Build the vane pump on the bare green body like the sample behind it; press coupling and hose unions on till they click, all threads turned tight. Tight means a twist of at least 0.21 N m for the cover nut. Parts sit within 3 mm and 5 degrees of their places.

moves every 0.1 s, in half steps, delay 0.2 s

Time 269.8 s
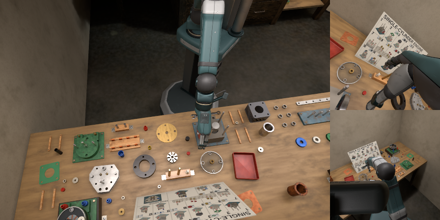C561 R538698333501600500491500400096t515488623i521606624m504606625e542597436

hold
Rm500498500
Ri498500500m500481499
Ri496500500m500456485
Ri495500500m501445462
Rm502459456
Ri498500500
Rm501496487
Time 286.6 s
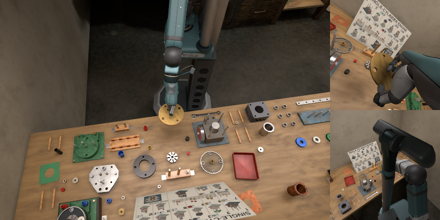C561 R503696365501600499484499401027t516519607i516576608m506545563e514588463

B528500500
B518500500
hold
B505500501
B510500504
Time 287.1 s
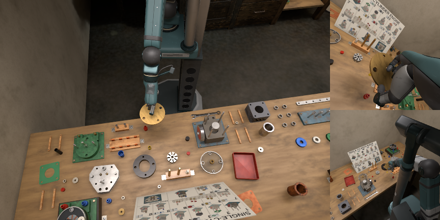C561 R484696366501600499484499401027t516519607i516576608m506545563e495588463

B519500508
B528500511
B536500513
B542500515
B548501518
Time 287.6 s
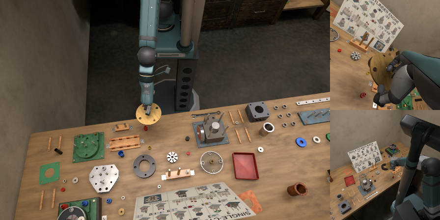C561 R480696366501600499486499401027t516519607i516576608m506545563e489588463

B554501521
B560501522
B564501522
R500496500 B568501524
B570502525
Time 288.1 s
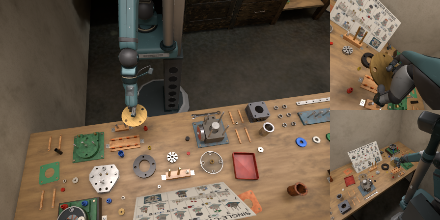C561 R460696363501600499493499400027t516519607i516576608m506545563e458588461

B572502527
R500498500 B572502526
B572502525
B570502525
B569502524
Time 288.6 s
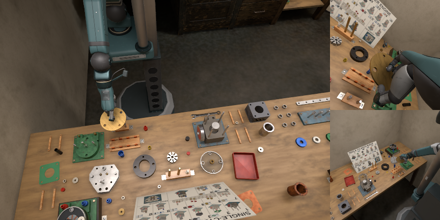C561 R438696358501600499502499400027t516519607i516576608m506545563e431588456

B567501523
B563501521
B557501521
B552501519
B545501516
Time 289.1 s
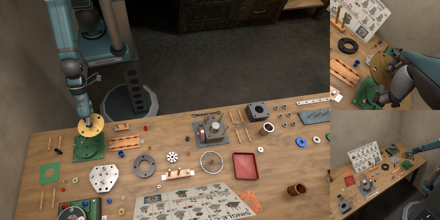C561 R415696351501600499511499401027t516519607i516576608m506545563e399588448

B539501514
R499496502 B532501511
B524500507
B515500504
B507500503
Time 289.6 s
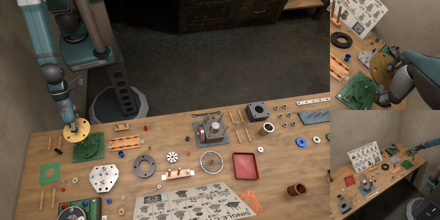C561 R400696346501600499517499402027t516519607i516576608m506545563e377588441

hold
hold
hold
hold
R497516501
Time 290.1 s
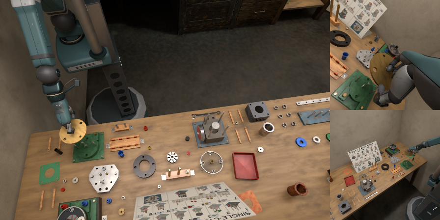C561 R398696345501600499518499402027t516519607i516576608m506545563e376588440

R497538501
R496556500
R494564499
R492568499500500500500
R492570499
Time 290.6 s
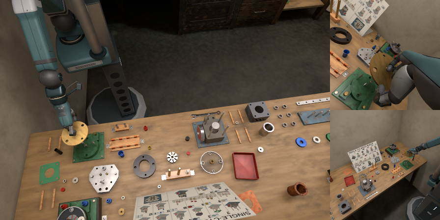C561 R398706345501600499518499402027t516519607i516576608m506545563e377592434

R493564501
R495556502498500499500
R497542501
R497530501
R498514499
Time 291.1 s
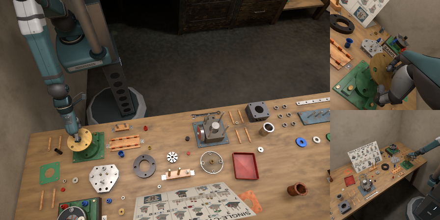C561 R396722345500600500517500402027t516519607i516576608m506545563e378599425

hold
R499496502
R499496502500500500500
hold
hold
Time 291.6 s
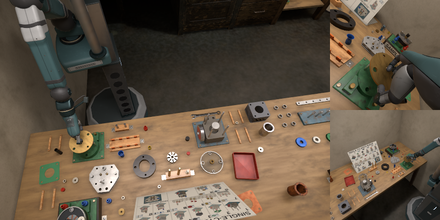C561 R396726345500600499517499401027t516519607i516576608m506545563e378601422

R499502502
R501506503
R501508503
R499508502
hold
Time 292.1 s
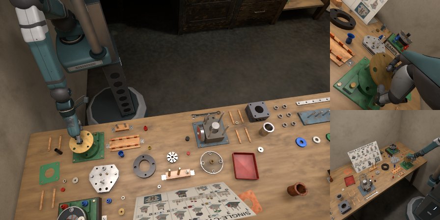C561 R396727345500600500517500401027t516519607i516576608m506545563e378602422

hold
hold
hold
R500500500t501515496i503484494
Rt500505499i501494498
Rt500499500i500501500
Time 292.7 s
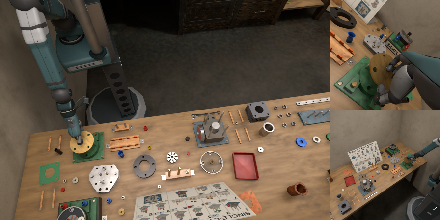C561 R396729345500600500517500401027t516519607i516576608m506545563e379603421

Rt500497501i499504500
Rt500495503i499506503m500500501
Rt499495502m500499505
Ri500501501m500500506
Rm500500506
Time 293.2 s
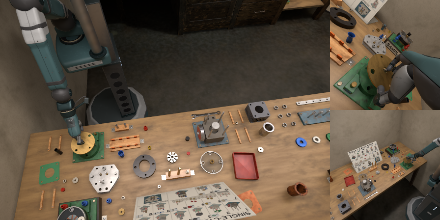C561 R396729345500600499517499401032t516516609i515580610m506545564e379603421

R499496502m500500505
R499480502m500499503
R499466502
R501474503m500500502
hold
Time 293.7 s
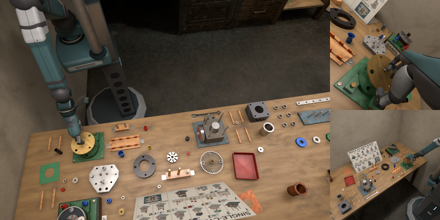C561 R396727345500600499517499401033t515514610i515580610m506544572e378601422

hold
Rm500500501
hold
hold
hold
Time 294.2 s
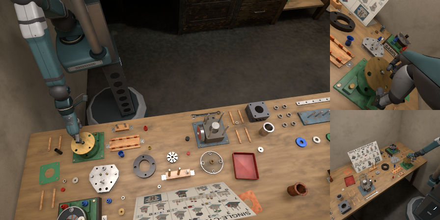C561 R396724345500600499517499401033t515514610i515580610m506544574e378600424

hold
Rt501498502i500503504m500500503
Rt503492510i501510512m499502520
Rt502484514i503519514m498522541
Rt499479510i505520508m498548545
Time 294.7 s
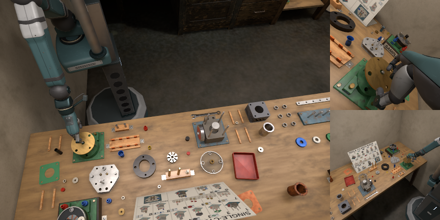C561 R396724345500600499517499401036t515512611i515582613m506543576e378600424

Rt500484504i505511502m499551529
Rt499490500i503506500m500537510
Rm500523501
hold
hold
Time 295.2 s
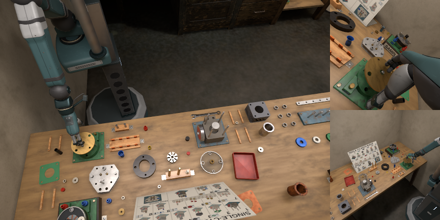C561 R396724345500600499517499401095t516490623i521604624m504594626e378600424

hold
hold
hold
hold
hold
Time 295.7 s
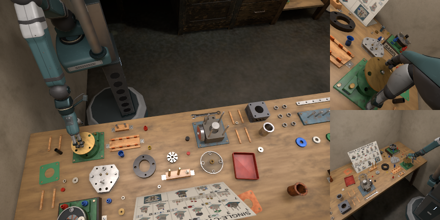C561 R396724345500600499517499401096t516488623i521606624m504607626e378600424

hold
R500468500
R500438500501502498500t499505502i500492502m500494500
R504436502500510491500t499511501i500484501m500488499
R507456503501520483500t500512501i500485501m500489500
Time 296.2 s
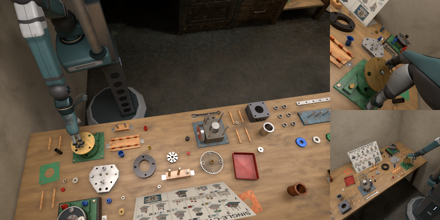C561 R396719345500600499517499401096t516488623i521606624m504606626e377596428

R511478505501526478500t500511500i500489500m500488500
R513494506500528476500i500489500m500488500
R512502507500528476500i500489500m500488500
R513504506502528475500t500503498i500489500m500488500
R511504505502528475500t500509500i500488500m500488500
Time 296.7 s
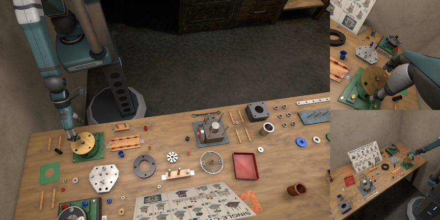C561 R398711346515599498499498400069t515504626i521586626m504589625e377593432

R510502507501528474500t500512500i500495500m500488500
R508500506501528474500t500512500i500494500m500495500
R507500505501528474500t500511500m500495500
R507500505502528475500t500502500i500498500m500499500
R508500506502528475500t500507499i500493499m500495499
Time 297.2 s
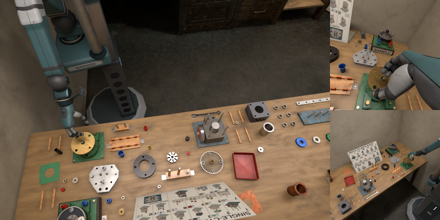C561 R402712347536593492473503404043t515515625i521572626m504572625e378593432

R508500506501526474500t500504500i500499500m500499500
R507498505501526474500t500505500
R505498504502528475500t501509498i500496498m500497499
R504498506503528473500t500501500i500502500m500501500
R504498506501526474500m500501500
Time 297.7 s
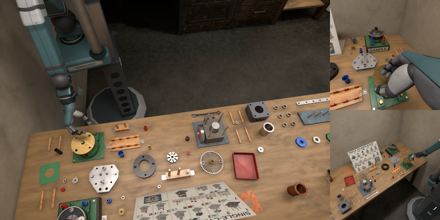C561 R405711348554582482451513414030t515523624i521568625m504569625e378593432

R504498506501526474500
R503498508503526473500
R502498505503526473500
R502496505503526473500
R501498507503526473500
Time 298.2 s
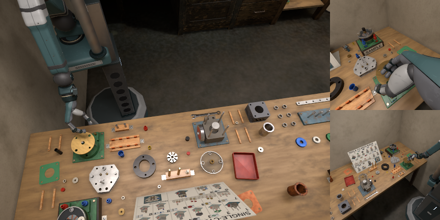C561 R406710349567567468436529429030t515524624i521569625m504569625e379593433

R499496508501526472500
R497498507501524472500
R497498507503524473500
R499496508503524473500
R499496508504524471500
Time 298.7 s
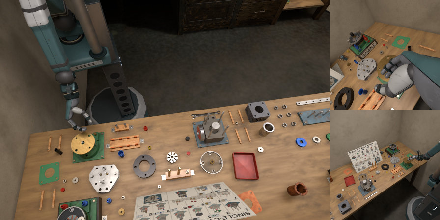C561 R406709350573549451431550447030t515524624i521569625m504569625e379593433

R497498507504524471500
R496498509503524473500
R495498511502524470500
R495498511502524470500
R493498510504524471500
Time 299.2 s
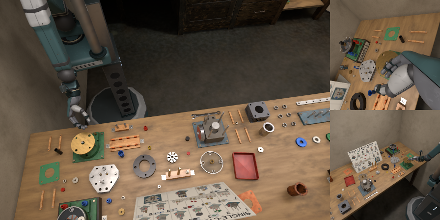C561 R406707352571533438436567463030t515524624i521569625m504569625e380593433

R493498510504524471500
R495498511504522471500
R495500511504522471500
R493500510504522471500
R493500512504522471500
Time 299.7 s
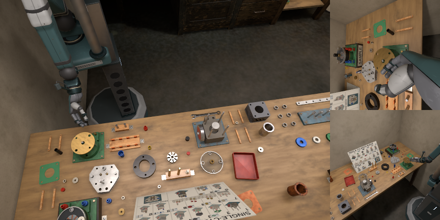C561 R404706354562517423450584478030t515524624i521569625m504569625e380593434

R492500514505522469500
R492500514505522469500
R493504512504522471500
R494528513503520473500
R495556511504518476500
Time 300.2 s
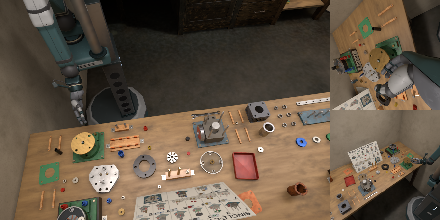C561 R401706357547505412471595490030t515524624i521569625m504569625e381593434

R498582505502510486500
R499596502
R499588502501500498500
R499566502
R499534502
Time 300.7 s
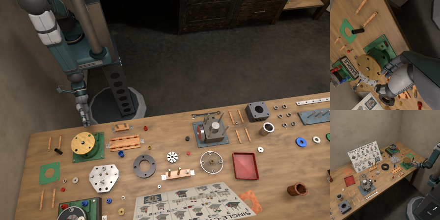C561 R400722358537500407487599495030t515524624i521569625m504569625e385606419

hold
hold
R500500500
R501500498t500503500i500497500m500497500
R505500485t500504499m500499500
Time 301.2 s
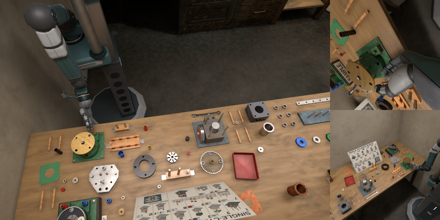C561 R400731359537500407487599495030t515524624i521569625m504569625e387614412

R507500470500500500500t500503500m500497500
R508500462t500503499i500498499m500499500
R509500460t500498500i500499500m500501500
R509500465t500502500i500497500m500499500
R508500471t500506499i500495499
